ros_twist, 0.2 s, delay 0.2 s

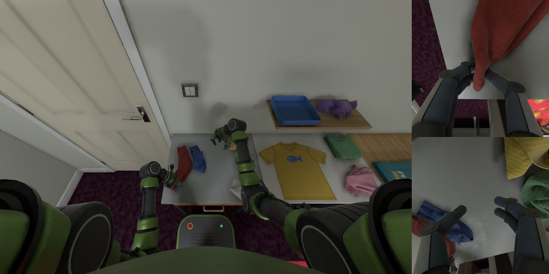R 576 -94 888, -1 0 -100, -34 -94 0, 50, tips 0 -34 145, 12 33 147, -12 33 147. L 336 189 819, 0 0 -100, -9 -100 0, 0, tips 0 10 145, 12 -6 147, -12 -7 147. Base. Head 0 55. Camera 105 0 1657, 57 0 -82, 0 -100 0

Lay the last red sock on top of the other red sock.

right_twist: {linear: {x: 0.000, y: 0.000, z: 0.000}, angular: {x: 0.00, y: 0.00, z: 0.00}}
right_gripper: {position: 0.050}
right_thumb: {thumb_x: 0.000, thumb_y: 0.000, thumb_z: 0.000}
right_index: {index_x: 0.000, index_y: 0.000, index_z: 0.000}
right_middle: {middle_x: 0.000, middle_y: 0.000, middle_z: 0.000}
left_twist: {linear: {x: 0.047, y: -0.024, z: 0.060}, angular: {x: 0.01, y: 0.01, z: 0.15}}
left_gripper: {position: 0.000}
left_thumb: {thumb_x: 0.000, thumb_y: 0.000, thumb_z: 0.000}
left_index: {index_x: 0.000, index_y: 0.000, index_z: 0.000}
left_middle: {middle_x: 0.000, middle_y: 0.000, middle_z: 0.000}
cmd_vel: {linear: {x: 0.000, y: 0.000}, angular: {z: 0.00}}
head: {pan: 0.00, tilt: 0.00}
